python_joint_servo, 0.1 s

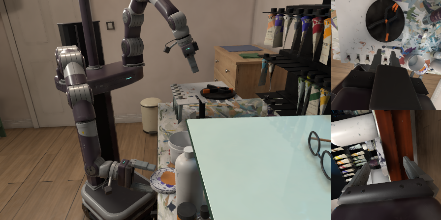R joints 22 90 26 49 -56 -73 -77, 611 -220 782, 85 51 -14, -13 -6 -99, 94. L joints -8 13 19 94 -23 44 69, 499 189 1098, 24 24 -94, 71 -70 0, 26. Torso joints 744. Camera 1157 -685 1370, -64 65 -40, 73 69 -4
right.servo_j([0.383, 1.564, 0.459, 0.862, -0.974, -1.283, -1.347])
right.gripper.move(0.094)
left.servo_j([-0.136, 0.222, 0.329, 1.645, -0.399, 0.771, 1.196])
left.gripper.move(0.026)
torso.move(0.744)

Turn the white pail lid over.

right.servo_j([0.385, 1.670, 0.422, 0.765, -0.954, -1.389, -1.331])
